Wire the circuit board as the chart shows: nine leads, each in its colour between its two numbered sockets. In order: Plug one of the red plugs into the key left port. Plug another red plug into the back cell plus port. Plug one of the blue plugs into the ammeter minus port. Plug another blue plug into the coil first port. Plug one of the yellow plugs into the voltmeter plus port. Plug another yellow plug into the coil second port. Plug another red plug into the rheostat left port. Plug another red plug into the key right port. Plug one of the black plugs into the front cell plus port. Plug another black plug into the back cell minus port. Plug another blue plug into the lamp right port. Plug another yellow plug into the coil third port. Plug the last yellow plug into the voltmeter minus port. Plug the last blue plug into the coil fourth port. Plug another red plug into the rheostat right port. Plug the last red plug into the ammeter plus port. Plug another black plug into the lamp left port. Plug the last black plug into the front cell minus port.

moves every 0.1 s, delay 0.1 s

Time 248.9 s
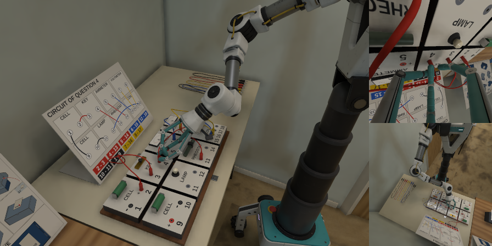C536 R477657418429567478461437432019t500501696i523514698m518490678e558576512

R514484504t500490503
R517469508500501498500t500494503e499483521
R518455511499501496500t500504500e496472526
R517447521499503492500t500507499i500499501e495461533
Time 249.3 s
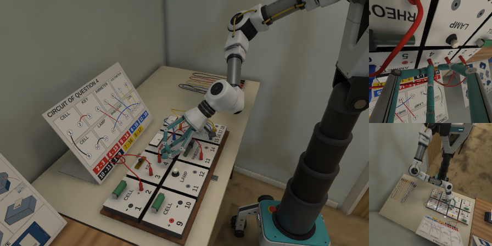C536 R481652419430568478461437433025t500490700i523514698m518490678e558572517

R519447531498504487500t500506498
R523457544498506483500t500503499
R527468553497506481500
R530480560497507479500e522458552
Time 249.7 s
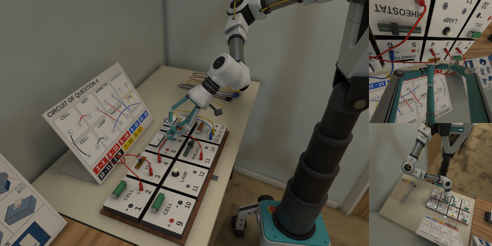C536 R488637430439576479449442436020t500498698i523513699m518490678e560559531

R530486563497507478500e526458551
R529492563497507477500e527459546
R529495562497507476500e529461542
R528496560497508476500
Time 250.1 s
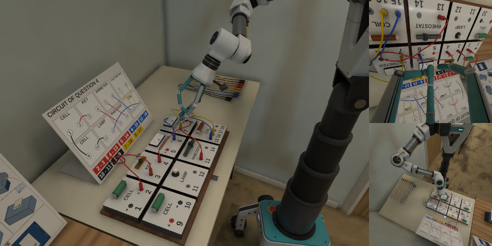C536 R498634450456588480433453443020t500498698i523513699m518490678e568546546

R527497560497508476500
R527497558497508475500
R526498558496508475500
R525498557496508475500
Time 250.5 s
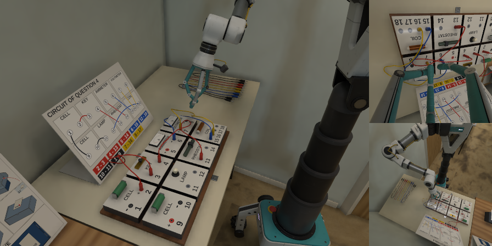C536 R508634470478595479418471451020t500498698i523513699m518490678e577537556

R526498557496508476500e523483517
R526499556497508476500e518484513
R526499556497507476500
R527502557497507475500
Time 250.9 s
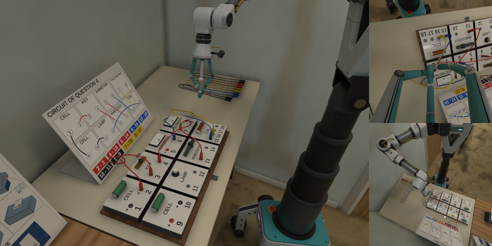C536 R518634488502597475409491460020t500498698i523513699m518490678e584532561

R527504558496507475500
R527508559496508476500
R528512560496508476500
R528517561497508476500
